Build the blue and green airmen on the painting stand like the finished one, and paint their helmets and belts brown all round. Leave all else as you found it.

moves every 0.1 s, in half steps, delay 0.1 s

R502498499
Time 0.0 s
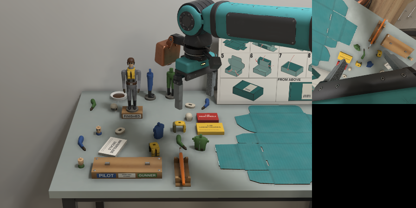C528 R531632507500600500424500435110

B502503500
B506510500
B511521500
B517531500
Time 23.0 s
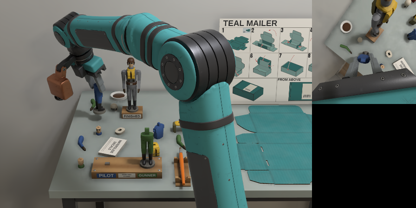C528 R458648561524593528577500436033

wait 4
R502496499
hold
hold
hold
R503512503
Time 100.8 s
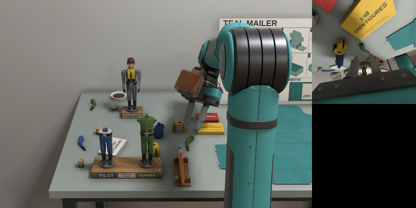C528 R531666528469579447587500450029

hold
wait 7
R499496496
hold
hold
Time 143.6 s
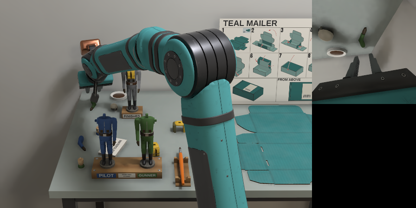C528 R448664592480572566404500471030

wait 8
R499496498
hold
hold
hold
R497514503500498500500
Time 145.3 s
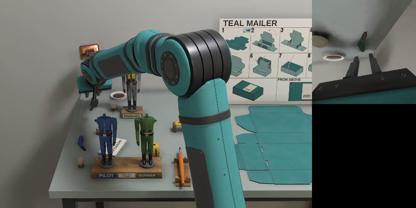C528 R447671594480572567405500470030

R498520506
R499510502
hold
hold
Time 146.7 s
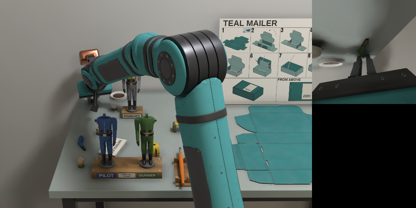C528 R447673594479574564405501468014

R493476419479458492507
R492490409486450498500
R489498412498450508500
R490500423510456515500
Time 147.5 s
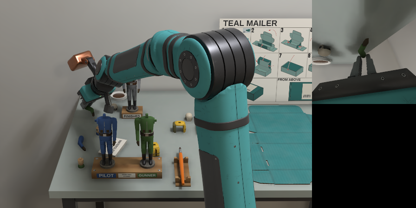C528 R444669570452573549429500429014

hold
hold
R501498498
R496510501
R493522504501502498500
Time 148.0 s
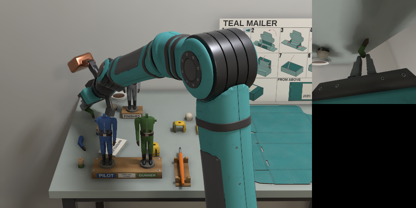C528 R444669570450572549430500429014

R492526506
R495520505
R498510501
hold
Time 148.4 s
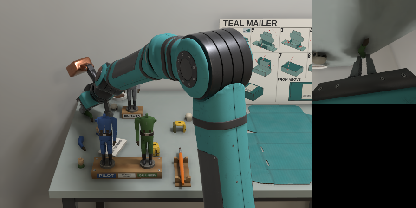C528 R443674571451572549429501429014

hold
hold
R501496498500500500516
hold
hold
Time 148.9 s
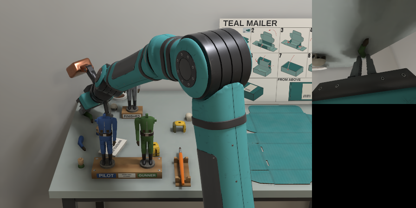C528 R442674571451572549429501429028

hold
R504486495
R509466490
R512446485495500496500
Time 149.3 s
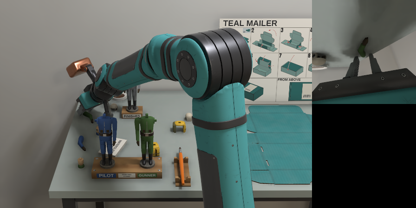C528 R443672570451572549429501429030

R515438481487500488500
R513450483474500474500
R509470490458500457500
R505492497446500446500
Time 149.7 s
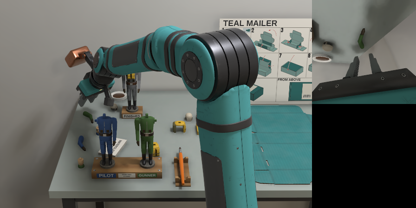C528 R445663567462585537429500429030

R502504501440500440500
R501508498440500438500
R501508498438500438500
R501506498441500443500
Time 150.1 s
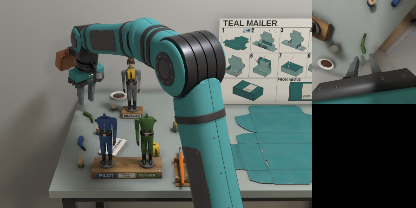C528 R446664568499600502429501429030

R498506499447500450500
R496504499459500460500
R496504501471500471500
R496502499482500483500
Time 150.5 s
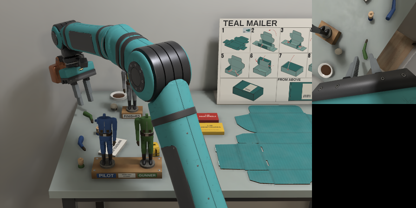C528 R445666568526593474429500430030

hold
R499498498
hold
hold
hold
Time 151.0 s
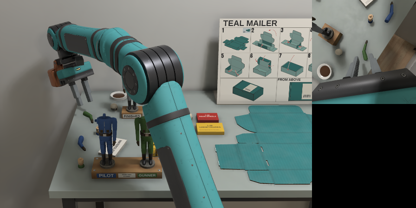C528 R445666569529591471429500430030

hold
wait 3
R501522498495500495500
R501544496490498491500
R499554498488498491500
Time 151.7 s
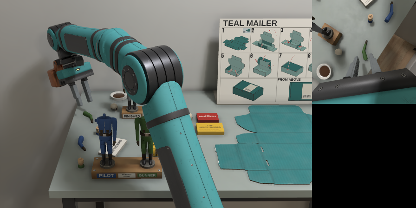C528 R445668568531590469429500429030

R501542498490500491500
R501520498
hold
hold
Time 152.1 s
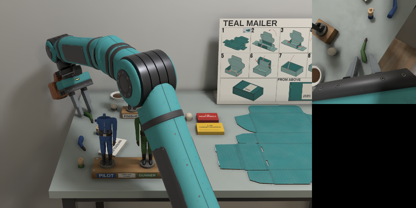C528 R445676568535587464429500429030

hold
R501498498500500500470
hold
hold
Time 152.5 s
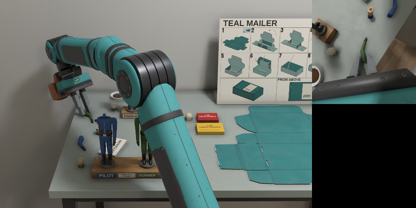C528 R445676568535586464429500429014

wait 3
R509472488501498502507
R523448477502496507500
R548432453505492518500
R570436434507488529500
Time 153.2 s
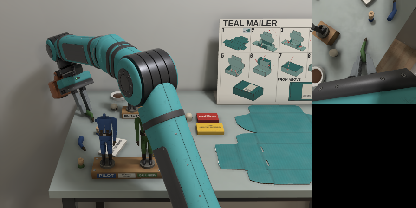C528 R447670566534588466431498428014

R584442419507484537507
R587444416509482542500
R584448413512480549500
R584448413515480552500
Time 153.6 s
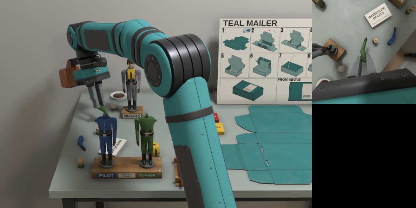C528 R463660552515595473441486421014

R582450412516478556500
R580450412517478559500
R580452410519478561500
R580450410523478560500
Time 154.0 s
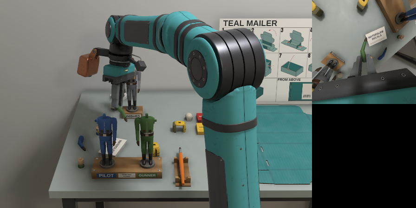C528 R478651535482597483460476411014

R581450408525478561500
R579450407525480559500
R580454404525482559500
R579456401526482557500
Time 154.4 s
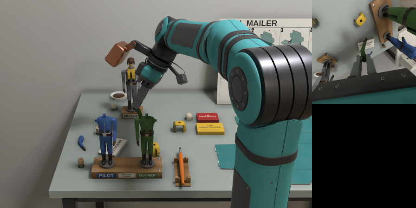C528 R493642519447584493482480404014

R579458399525484552500
R576464396524486548500
R561482398521490539500
R540500405516490531500
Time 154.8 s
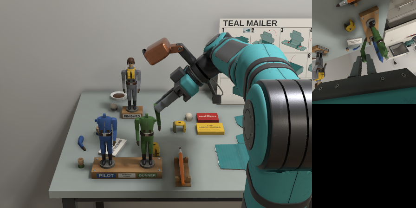C528 R508635500421562499496493400014

R512516435511492522500
R493522465507494514500
R487516486
hold
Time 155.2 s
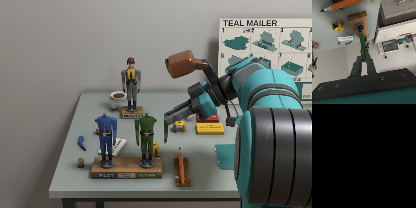C528 R510638489414551500500500400014

R499500498
hold
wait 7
R502500499
hold
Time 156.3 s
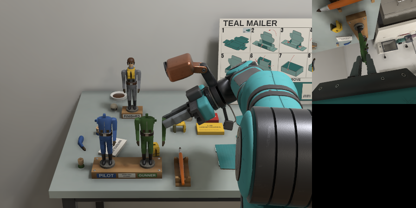C528 R510638489414551500500500400014

hold
hold
R490496497499500502500
R480494497
R476496498
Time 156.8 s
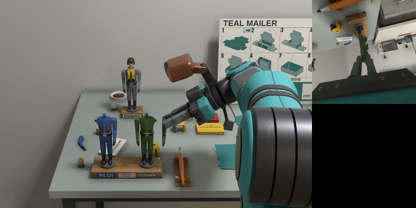C528 R509638489413550499500499400014

R482498499
R490498499
hold
hold
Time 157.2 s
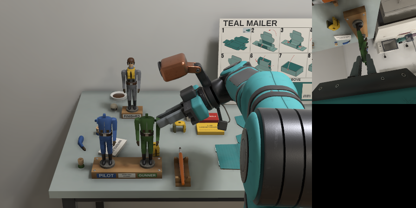C528 R505638489413550499500499400014

hold
hold
R496500499500500500490
R490500497
hold
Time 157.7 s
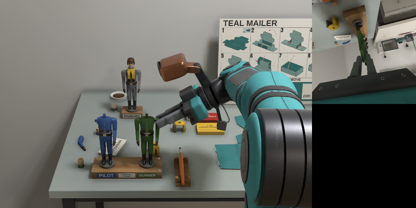C528 R505638489413550499500499400014

R494500498
hold
hold
R501500498
R504498499
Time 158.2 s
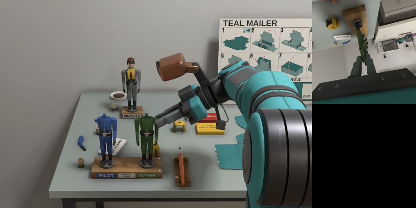C528 R505638489414550499501500400014

R505498497
hold
hold
R502498499500500500513
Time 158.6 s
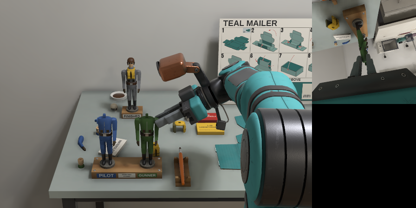C528 R505638489413550499500500400014

hold
hold
R502498499
R515490498
